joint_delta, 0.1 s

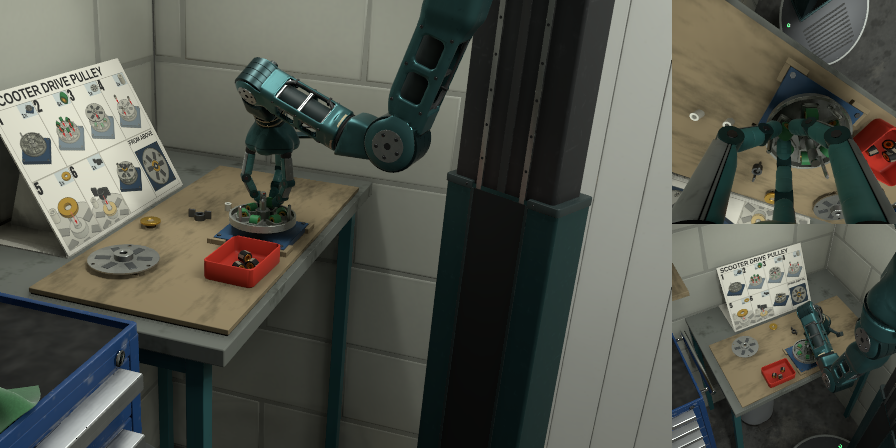R joints 69 10 100 -40 -100 -110, 144 -361 76, 0 0 -100, 87 49 0, 12, tips 0 -12 151, 13 8 152, -14 8 152. Torso joints 845. Base. Camera 1057 730 594, -66 -66 -37, -72 69 6

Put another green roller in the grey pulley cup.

R500498490501510509488t500504498i490495495m509496495 B500500500
